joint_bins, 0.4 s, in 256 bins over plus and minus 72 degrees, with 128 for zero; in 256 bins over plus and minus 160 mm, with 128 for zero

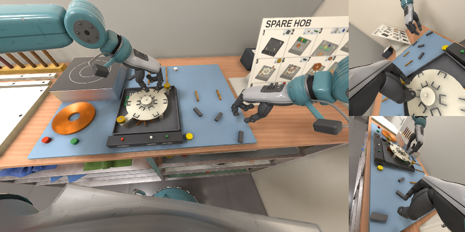R joints 120 69 -105 134 90 -51 12, 411 -179 82, 0 0 -100, 57 82 0, 12, tips 15 27 124, 15 65 125, 6 44 74. L joints 120 52 -102 117 98 -51 0, 477 130 107, 5 3 -100, -44 90 0, 11, tips 15 -28 125, 15 -65 125, 6 -43 74. Torso joints 239. Base. Camera 168 10 391, 57 7 -82, 13 -99 0

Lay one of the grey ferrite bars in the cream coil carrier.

123 137 127 129 146 128 86 31 128 128 128 128 128 128 128 128 128 135 129 119 130 107 126 164 32 128 128 128 128 128 128 128 128 128 128 128 128 128
